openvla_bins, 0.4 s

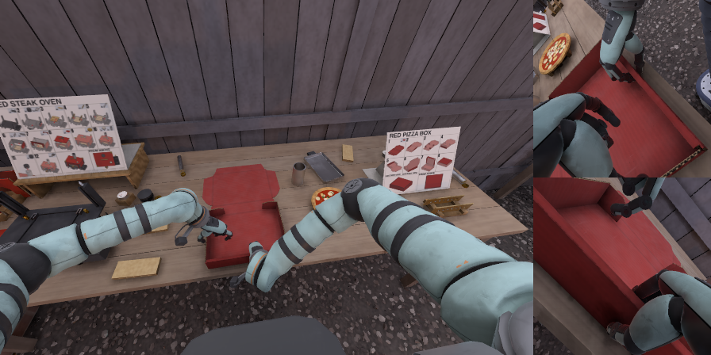R -38 279 677, -1 68 73, -16 -73 67, 4, tips 12 35 102, 16 51 105, 3 52 104. L -170 208 654, -24 73 64, -94 0 -35, 41, tips 12 -3 98, 13 -76 98, 5 -37 63. Base. Head -8 44. Camera 697, 0 -71 -71

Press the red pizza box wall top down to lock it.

128 128 128 128 128 128 0 128 128 128 128 128 128 128 128 128 148 158 112 139 171 111 128 128 128 128 128 128 128 128 128 128 128 128 128 128 128
